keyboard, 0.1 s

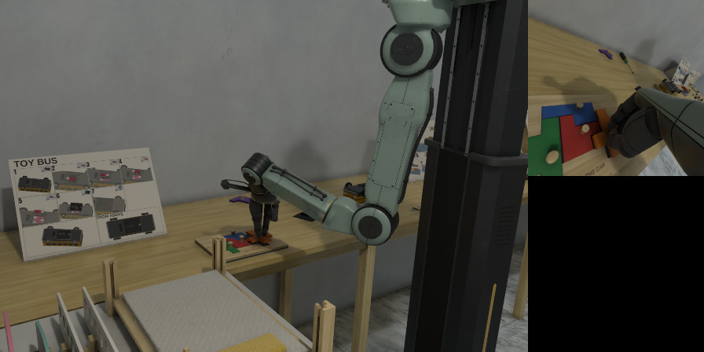R 2 529 1329, 0 100 0, 25 0 97, 4, tips 20 43 148, 31 67 150, 8 65 149, -13 52 67. Base. Camera 576, 1 25 97, 100 -2 0

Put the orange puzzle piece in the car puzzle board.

> f1 e1 x4
